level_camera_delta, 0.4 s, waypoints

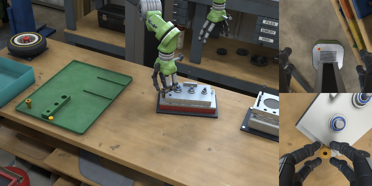R 120 889 1235, 0 100 0, 60 0 -80, 16, tips 18 -16 147, 18 16 147, -18 16 146, -18 -16 147. L 388 849 1629, 0 100 0, -84 0 -54, 126, tips 18 74 147, 18 -74 147, -18 -74 147, -18 74 147. Base. Camera 984, 1 60 80, 100 -2 0

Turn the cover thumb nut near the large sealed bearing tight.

R499500500500402500511t500494500i500506500m500506500r500494500 L500500500500500500500 B500500500
